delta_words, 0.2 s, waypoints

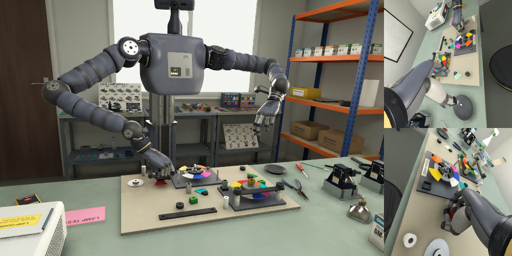R -104 422 840, 0 100 0, 100 0 -10, 11, tips 17 28 106, 18 63 108, 7 44 69, -10 41 61, -21 40 55. L 317 256 1017, 0 100 0, 67 0 74, 78, tips 15 0 125, 23 -92 126, 6 -94 126, -9 -40 66, -22 -39 59. Base. Camera 444, 1 24 97, 100 -3 0

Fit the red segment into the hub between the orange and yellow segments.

R right 1 up 9 away 1 ccw 5 close 2t500501499i500498499m500500501r500500501l500500500 L right 0 close 17t500491499i500509499m500512499r500500500l500500500 B500500500
